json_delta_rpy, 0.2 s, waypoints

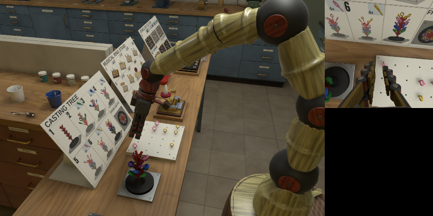R 566 -157 962, 27 2 -96, 12 -99 1, 18. Base. Camera 281 589 1594, 19 -81 -55, -97 -23 0

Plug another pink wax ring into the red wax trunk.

{"arm": {"position": {"x": 17.1, "y": -14.2, "z": -35.7}, "rotation": {"roll": 0.7, "pitch": 1.8, "yaw": -6.6}}, "base": {"forward": -0.1, "left": 0.0, "turn_left": 0.0}}
